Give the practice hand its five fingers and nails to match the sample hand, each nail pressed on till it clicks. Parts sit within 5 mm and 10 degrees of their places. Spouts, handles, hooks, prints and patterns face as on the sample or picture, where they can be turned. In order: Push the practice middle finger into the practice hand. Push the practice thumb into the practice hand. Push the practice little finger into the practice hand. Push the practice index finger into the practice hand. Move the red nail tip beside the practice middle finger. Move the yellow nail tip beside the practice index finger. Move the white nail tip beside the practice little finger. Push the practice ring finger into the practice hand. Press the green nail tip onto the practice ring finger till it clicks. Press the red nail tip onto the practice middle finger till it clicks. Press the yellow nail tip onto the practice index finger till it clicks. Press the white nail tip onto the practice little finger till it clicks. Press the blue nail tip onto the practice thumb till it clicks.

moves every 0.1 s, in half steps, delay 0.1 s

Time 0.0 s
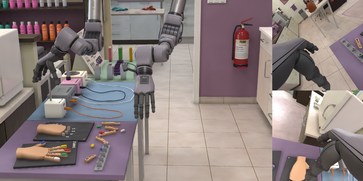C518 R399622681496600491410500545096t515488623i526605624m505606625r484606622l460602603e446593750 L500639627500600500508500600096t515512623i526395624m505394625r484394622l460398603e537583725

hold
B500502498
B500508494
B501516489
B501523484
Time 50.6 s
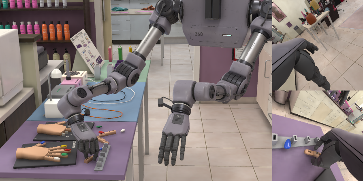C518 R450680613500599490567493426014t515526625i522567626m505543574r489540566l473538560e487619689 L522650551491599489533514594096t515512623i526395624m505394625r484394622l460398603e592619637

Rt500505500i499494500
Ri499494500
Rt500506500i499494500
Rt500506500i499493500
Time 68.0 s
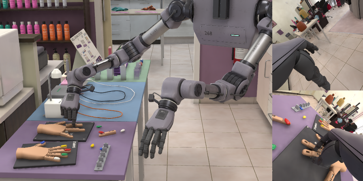C518 R424675688492599492490491401007t514529624i522560626m505544563r488542556l472539551e492609760 L509650564489599491548514587096t515512623i526395624m505394625r484394622l460398603e593619636

Rt500496500i500504500
Ri501506500m500499504r500499504l500499503
Rt501498500m500500506r500499505l500499505
Rt501500500m500500506r500499505l500498505
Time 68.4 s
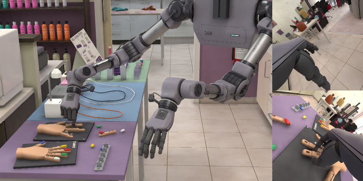C518 R424675688492599492490491401013t514526624i522565626m505544566r488541560l473538554e492609760 L509650564489599491548514587096t515512623i526395624m505394625r484394622l460398603e593619636

R500496500t501501500m500500506r500499505l500499505
R500482500m500500505r500499505
R493472504504502501500t500501500m500500504
R473478513516502503500l500500501
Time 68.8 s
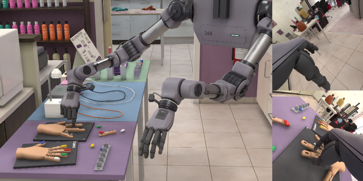C518 R423672689492599493490492401013t515527624i522566626m505544573r489540566l473537559e491607762 L509650564489599491548514587096t515512623i526395624m505394625r484394622l460398603e593619636

R464494518522502503500
R474508510515502501500
R487514506509502501500
R497516505
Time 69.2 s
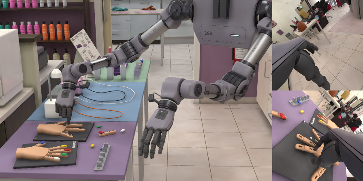C518 R417672692490599505488503401012t515527624i522566626m505544574r489540566l473537559e490609756 L509650564489599491548514587096t515512623i526395624m505394625r484394622l460398603e593619636

R503518503
R505520503
R508522504
R507520502i500501500
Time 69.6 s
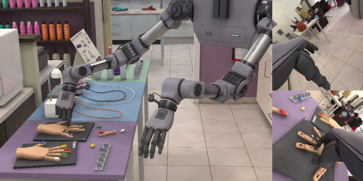C518 R418675692490599505488504401011t515527624i522564625m505544574r489540566l473537559e491610755 L509650564489599491548514587096t515512623i526395624m505394625r484394622l460398603e593619636

R510524505
R513528506i500504501
R513532508i500506502
hold
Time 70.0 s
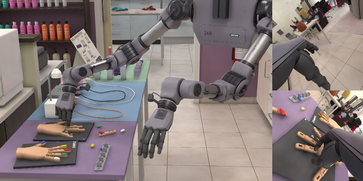C518 R417675691489599503488502401010t515527624i522560623m505544574r489540566l473537559e491610755 L508649564489599491548514587096t515512623i526395624m505394625r484394622l460398603e593619636

Ri501509503
R514530512i501510504
Ri501511504
R514528510i501512504
R511522509i501513504
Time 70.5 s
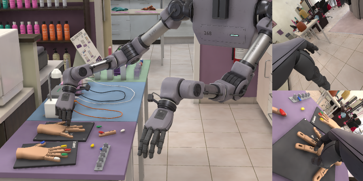C518 R417675691489599503488502401010t515527624i522561624m505544574r489540566l473537559e491610755 L508650564489599491548514587096t515512623i526395624m505394625r484394622l460398603e593619636

R506514506i501513504
R503506503i501513503
R501496502i501513503
R504478501i501512502
